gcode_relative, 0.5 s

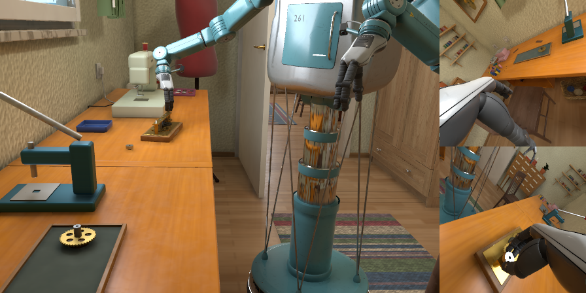R 243 -587 90, 0 -1 -100, 52 86 -1, 18, tips 15 30 125, 24 63 125, 6 63 126. L 406 318 270, 0 0 -100, -98 -19 0, 96, tips 15 12 123, 21 -106 124, 4 -106 125. Base. Camera 1175 748 413, -65 -70 -29, -74 67 2

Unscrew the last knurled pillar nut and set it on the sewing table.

T1 G91 G1 X16.1 Y3.9 Z21.6 A0.0 B-0.1 C-5.9 S3.4
